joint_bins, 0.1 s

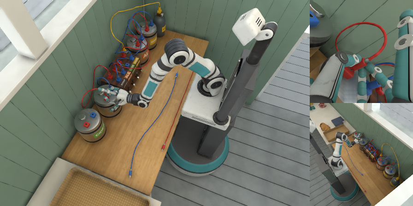R joints -36 36 124 31 -66 83, 642 279 235, 98 14 -13, 13 -99 -4, 13, tips 0 -13 145, 102 -33 138, 7 13 145, -7 13 146, -112 -36 129. Torso joints 667. Base. Camera 70 860 1395, 20 -48 -86, -93 -38 0

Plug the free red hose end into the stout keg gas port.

128 128 128 128 128 128 31 128 128 128 128 128 128 128 128 128 128 128 128 128 128 128 128 128 128 128
